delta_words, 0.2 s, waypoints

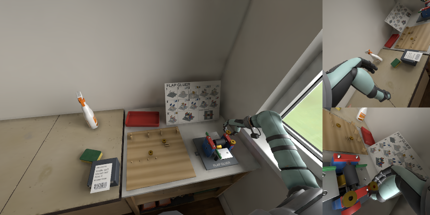R 401 543 422, 0 100 0, -65 0 76, 19, tips 13 22 104, 18 55 105, 3 53 105. L -468 279 61, 0 100 0, -14 0 -99, 64, tips 13 -1 104, 17 -78 106, 3 -77 105. Base. Head -22 36. Camera 1398, 3 66 75, 100 -4 0

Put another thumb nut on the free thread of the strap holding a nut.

R left 1 near 1 tipaway 0 close 15t501510497i500493498m500496499 L right 0 tipaway 0 close 1t500500500m500500500 B500500500 E501500
